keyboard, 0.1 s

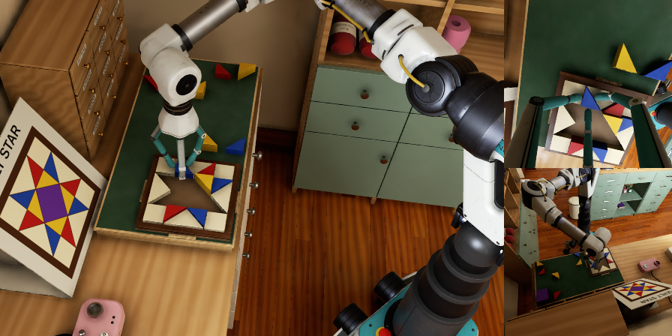R -95 1102 854, 0 100 0, 93 0 -36, 30, tips 0 -21 199, 19 11 199, -18 11 199. Base. Camera 1165, 5 79 61, 100 -6 0

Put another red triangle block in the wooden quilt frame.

> r5 w1
